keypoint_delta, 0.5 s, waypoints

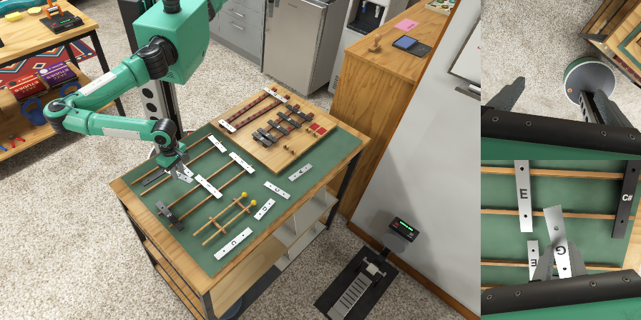R -236 962 760, 9 99 -7, -55 -1 -83, 23. L 170 743 1654, 0 100 0, -33 0 -94, 110. Base. Camera 1054, 0 76 65, 100 0 0

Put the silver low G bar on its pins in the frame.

R577498596476501516523502518 L500500500 B500500500
